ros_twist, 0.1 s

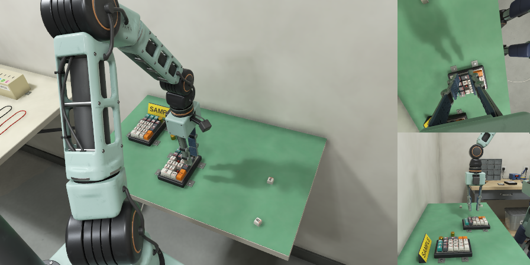R 427 138 87, 1 0 -100, -99 -13 -1, 29. Base. Camera -106 -338 847, 57 46 -69, 55 -83 -10

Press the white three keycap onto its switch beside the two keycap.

twist: {linear: {x: 0.099, y: -0.256, z: 0.017}, angular: {x: 0.00, y: 0.03, z: 0.04}}
gripper: {position: 0.029}
cmd_vel: {linear: {x: 0.000, y: 0.000}, angular: {z: 0.00}}
